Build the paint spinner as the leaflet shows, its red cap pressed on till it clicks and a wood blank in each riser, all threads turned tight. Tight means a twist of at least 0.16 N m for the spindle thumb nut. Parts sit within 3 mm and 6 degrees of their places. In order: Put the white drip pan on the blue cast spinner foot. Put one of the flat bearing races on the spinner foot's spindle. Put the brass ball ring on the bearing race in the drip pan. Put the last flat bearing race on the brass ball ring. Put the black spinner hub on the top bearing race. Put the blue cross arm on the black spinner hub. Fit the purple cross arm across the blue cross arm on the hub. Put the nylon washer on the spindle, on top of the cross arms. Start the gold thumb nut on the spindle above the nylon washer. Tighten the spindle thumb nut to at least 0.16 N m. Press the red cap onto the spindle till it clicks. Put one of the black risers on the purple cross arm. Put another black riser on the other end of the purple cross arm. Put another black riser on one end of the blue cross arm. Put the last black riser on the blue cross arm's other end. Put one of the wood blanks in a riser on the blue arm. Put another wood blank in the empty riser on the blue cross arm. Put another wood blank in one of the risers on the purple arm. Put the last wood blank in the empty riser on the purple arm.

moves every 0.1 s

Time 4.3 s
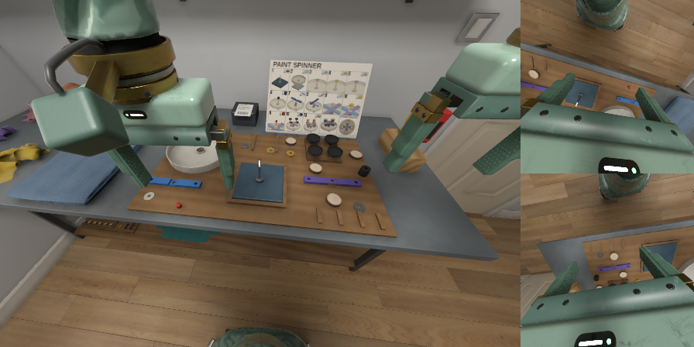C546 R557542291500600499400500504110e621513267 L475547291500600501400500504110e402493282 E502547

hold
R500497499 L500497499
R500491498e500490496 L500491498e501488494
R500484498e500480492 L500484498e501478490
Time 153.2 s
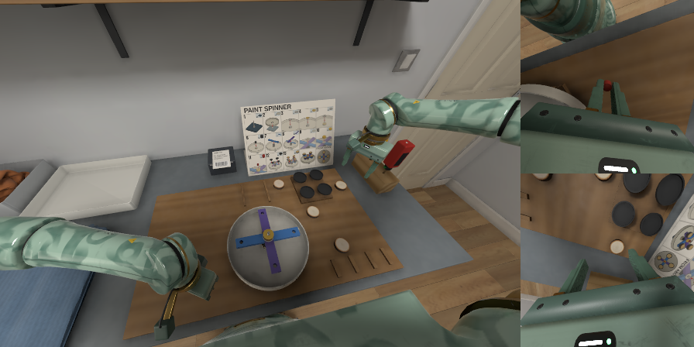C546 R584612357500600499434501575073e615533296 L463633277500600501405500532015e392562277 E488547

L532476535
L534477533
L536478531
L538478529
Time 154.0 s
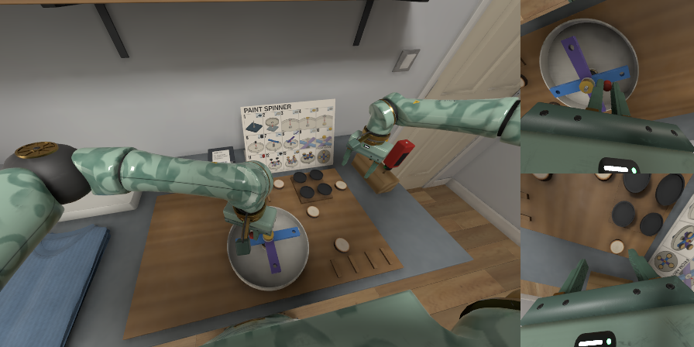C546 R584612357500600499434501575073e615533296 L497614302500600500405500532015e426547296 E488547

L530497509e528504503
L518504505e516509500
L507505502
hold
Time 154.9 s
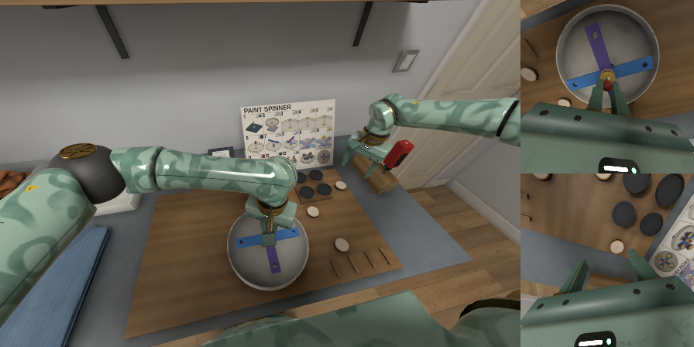C546 R584613357500600499434501575073e615533297 L507615305500600501405500532015e435550297 E488547

L499506499
L500505499
L500505500
L500505500
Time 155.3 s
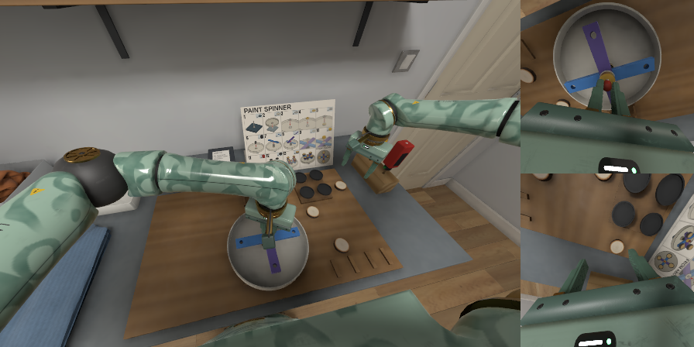C546 R584613357500600499434501575073e615533297 L506618305500600501405500532015e435552296 E488547

L500505500
L500505500
L500506500
L500508500
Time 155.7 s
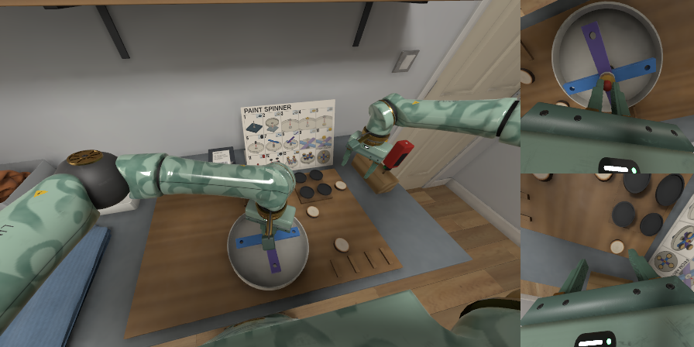C546 R584612357500600499434501575073e615533297 L507619305500600501405500532015e435553296 E488547

L500508501
L500500501
hold
hold
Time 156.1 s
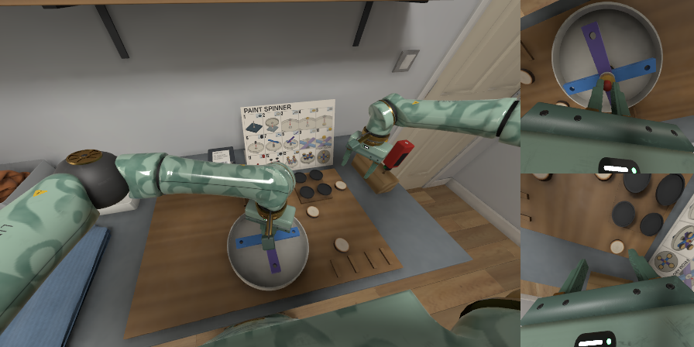C546 R584613357500600499434501575073e615533296 L506619305500600500405500532015e435552296 E488547

hold
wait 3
L500499501
L500498502
hold
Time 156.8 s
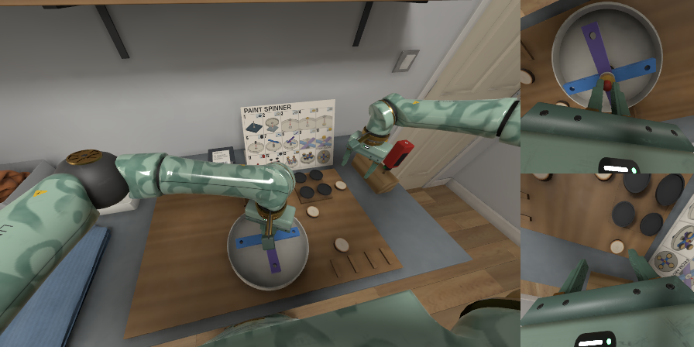C546 R584612357500600499434501575073e615533297 L506619305500600500405500532015e435552296 E488547

hold
L500499501501500500515
L500500501
L500500500500500500500
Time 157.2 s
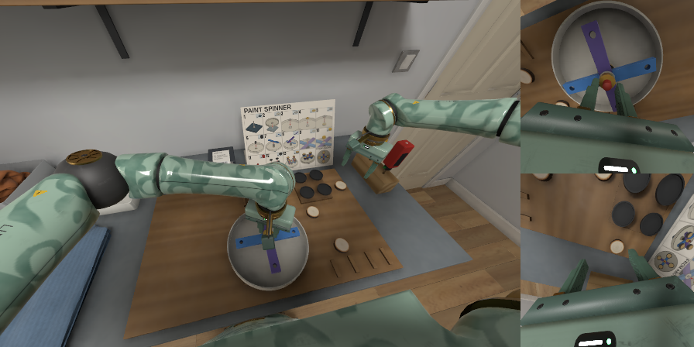C546 R584613357500600499434501575073e615533296 L506619305500600501405500532030e435552296 E488547

hold
hold
hold
hold
R494504505 L499492499
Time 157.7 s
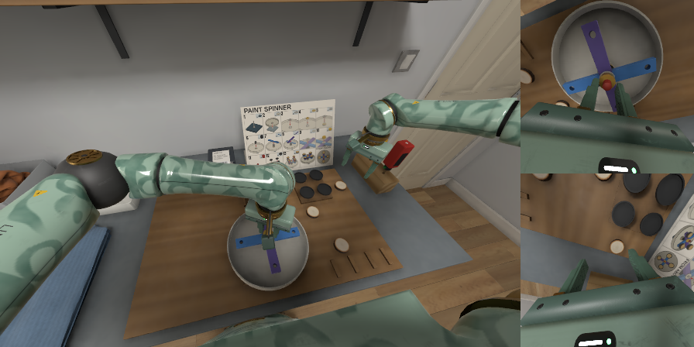C546 R584613358500600499434501575073e615533297 L506619305500600500405500532030e435552296 E488547

R487510510 L495485499
R480516517 L483484500500499500500
R474521522 L470486501500498500500
R471524524 L459490500500498500500
